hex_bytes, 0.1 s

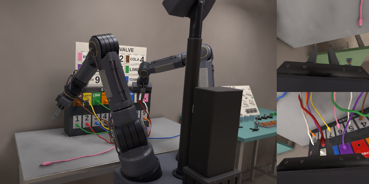R 21 248 1387, -7 85 52, -99 0 -14, 14. L -389 306 1102, -53 85 -3, 7 1 -100, 29. Base. Camera 475, 1 14 99, 100 -5 0

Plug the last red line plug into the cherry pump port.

7E191480F793800740FEE82D8F18937847F9748BB7800800800
